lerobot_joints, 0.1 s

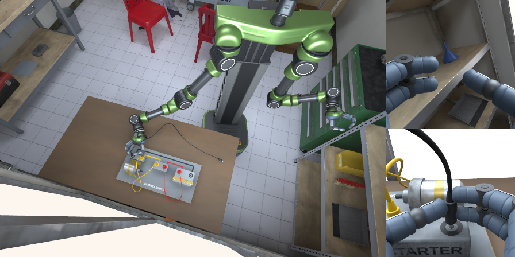R joints 67 32 50 88 -92 -12, 531 -731 938, 96 -27 1, -27 -96 7, 5, tips 0 -12 127, 12 10 130, -12 11 131. L joints 78 -7 133 82 -98 11, 376 529 1124, 92 37 12, 38 -81 -45, 24, tips 0 21 129, 12 -20 131, -12 -20 131. Torso joints 589. Base. Camera 871 -388 2095, -42 2 -91, -3 100 4
{"right_j1.pos": 67.4, "right_j2.pos": 31.6, "right_j3.pos": 49.6, "right_j4.pos": 87.7, "right_j5.pos": -91.5, "right_j6.pos": -12.1, "right_grip.pos": 4, "right_thumb_x.pos": 0.0, "right_thumb_y.pos": -11.6, "right_thumb_z.pos": 126.6, "right_index_x.pos": 11.5, "right_index_y.pos": 9.5, "right_index_z.pos": 129.9, "right_middle_x.pos": -11.5, "right_middle_y.pos": 11.0, "right_middle_z.pos": 130.6, "left_j1.pos": 77.8, "left_j2.pos": -6.7, "left_j3.pos": 133.5, "left_j4.pos": 81.9, "left_j5.pos": -98.1, "left_j6.pos": 10.9, "left_grip.pos": 19, "left_thumb_x.pos": 0.0, "left_thumb_y.pos": 20.9, "left_thumb_z.pos": 129.5, "left_index_x.pos": 11.5, "left_index_y.pos": -20.4, "left_index_z.pos": 131.1, "left_middle_x.pos": -11.5, "left_middle_y.pos": -19.8, "left_middle_z.pos": 130.8, "t1.pos": 588.5, "forward.pos": 0.0, "left.pos": 0.0, "turn_left.pos": 0.0}

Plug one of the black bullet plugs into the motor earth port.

{"right_j1.pos": 67.4, "right_j2.pos": 31.7, "right_j3.pos": 49.2, "right_j4.pos": 87.6, "right_j5.pos": -91.5, "right_j6.pos": -12.3, "right_grip.pos": 0, "right_thumb_x.pos": 0.0, "right_thumb_y.pos": -1.8, "right_thumb_z.pos": 120.8, "right_index_x.pos": 11.5, "right_index_y.pos": 0.7, "right_index_z.pos": 125.1, "right_middle_x.pos": -11.5, "right_middle_y.pos": 1.8, "right_middle_z.pos": 125.4, "left_j1.pos": 77.8, "left_j2.pos": -6.7, "left_j3.pos": 133.5, "left_j4.pos": 81.9, "left_j5.pos": -98.1, "left_j6.pos": 11.0, "left_grip.pos": 19, "left_thumb_x.pos": 0.0, "left_thumb_y.pos": 20.9, "left_thumb_z.pos": 129.4, "left_index_x.pos": 11.5, "left_index_y.pos": -20.4, "left_index_z.pos": 131.0, "left_middle_x.pos": -11.5, "left_middle_y.pos": -19.9, "left_middle_z.pos": 130.8, "t1.pos": 588.5, "forward.pos": 0.0, "left.pos": 0.1, "turn_left.pos": 0.0}
